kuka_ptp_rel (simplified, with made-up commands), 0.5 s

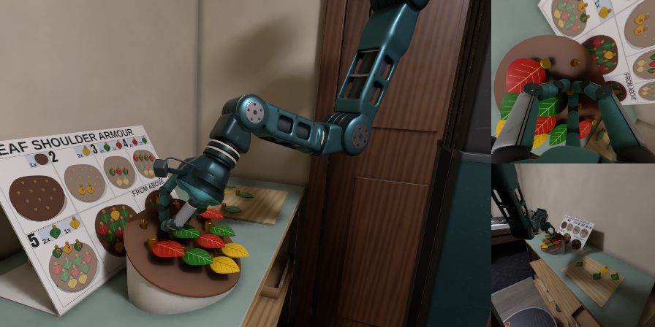R joints -53 15 91 11 -71 97, 428 369 126, 64 3 -77, 43 -84 33, 7, tips 0 -14 151, 5 3 151, -14 8 152. Torso joints 755. Base. Camera 99 794 356, 38 -90 -22, -92 -40 5

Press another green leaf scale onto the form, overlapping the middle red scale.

PTP_REL {A1 -0.09, A2 0.11, A3 -4.02, A4 0.25, A5 3.63, A6 -0.66}
GRIP(0.0)
SET_thumb({thumb_x 0.0, thumb_y 3.2, thumb_z -2.2})
SET_index({index_x -9.2, index_y -5.5, index_z -8.8})
SET_middle({middle_x 4.0, middle_y -3.0, middle_z -4.2})
